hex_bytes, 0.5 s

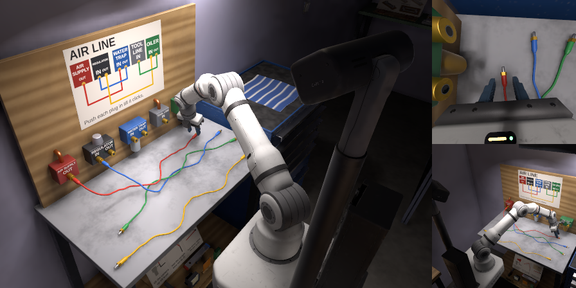R -59 933 1306, 17 94 31, 88 0 -48, 38. Base. Camera 975, 3 61 79, 100 -5 0

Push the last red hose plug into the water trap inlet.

7957F793B8037FE7F3A8A800800800
